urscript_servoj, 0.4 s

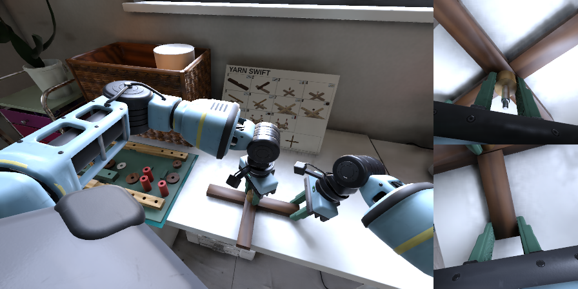R joints 102 6 -79 64 87 -78 -59, 556 50 18, -14 33 -93, 92 40 0, 35. L joints 116 37 -98 102 83 -79 -142, 506 167 37, 0 0 -100, 46 89 0, 30. Torso joints 338. Base. Head 39 41. Camera 201 53 511, 58 48 -66, 64 -77 0
servoj([1.7840, 0.1035, -1.3786, 1.1129, 1.5133, -1.3619, -1.0365]) # right
rq_move(173) # right
servoj([2.0331, 0.6534, -1.7182, 1.7882, 1.4560, -1.3869, -2.4732]) # left
rq_move(185) # left
set_torso([0.338])
set_base([0.000, 0.000, 0.0000])
set_head([0.6884, 0.7221])

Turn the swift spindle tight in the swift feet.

servoj([1.7839, 0.0994, -1.3796, 1.1059, 1.5130, -1.3613, -1.0405]) # right
rq_move(255) # right
servoj([2.0315, 0.6503, -1.7187, 1.7868, 1.4555, -1.3847, -2.6069]) # left
rq_move(255) # left
